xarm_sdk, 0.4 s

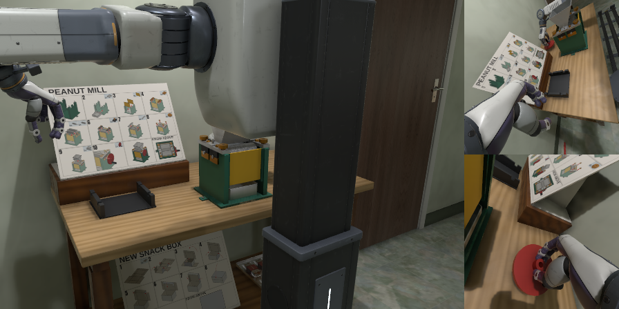R 635 -230 834, 0 0 -100, 47 88 0, 18, tips 15 29 124, 24 62 125, 6 62 125, -10 40 60, -21 39 54. L 407 389 1047, 0 0 -100, -57 82 0, 33, tips 15 -23 124, 24 -71 126, 6 -71 125, -10 -40 66, -21 -39 60. Base. Camera -587 494 1261, 81 -52 -28, -54 -84 1
right.set_servo_cartesian([634.8, -230.2, 833.8, 179.9, 0.2, 151.9])
right.set_gripper_position(156)
right.move_thumb(15.4, 29.4, 124.1)
right.move_index(23.7, 61.6, 125.1)
right.move_middle(6.3, 62.4, 125.3)
right.move_ring(-9.7, 39.6, 60.1)
right.move_little(-21.1, 39.2, 54.2)
left.set_servo_cartesian([406.8, 389.5, 1046.6, -179.9, 0.1, -145.1])
left.set_gripper_position(293)
left.move_thumb(15.2, -22.7, 124.2)
left.move_index(23.6, -70.8, 125.6)
left.move_middle(6.2, -70.7, 124.9)
left.move_ring(-9.9, -40.3, 66.1)
left.move_little(-21.3, -39.1, 59.8)
base.move(0.0, 0.0, 0.0)

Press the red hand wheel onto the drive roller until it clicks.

right.set_servo_cartesian([634.9, -230.2, 836.7, 179.9, 0.2, 151.9])
right.set_gripper_position(23)
right.move_thumb(18.4, 58.8, 112.6)
right.move_index(21.8, 46.6, 120.1)
right.move_middle(5.7, 48.4, 119.1)
right.move_ring(-9.7, 40.6, 57.3)
right.move_little(-21.2, 40.4, 51.8)
left.set_servo_cartesian([406.6, 389.3, 1046.6, -179.9, 0.1, -145.1])
left.move_thumb(15.0, -22.8, 124.2)
left.move_index(23.8, -71.5, 124.8)
left.move_middle(6.1, -71.0, 124.7)
left.move_ring(-9.9, -40.4, 66.2)
left.move_little(-21.1, -39.1, 59.8)
base.move(0.0, -0.2, 0.0)
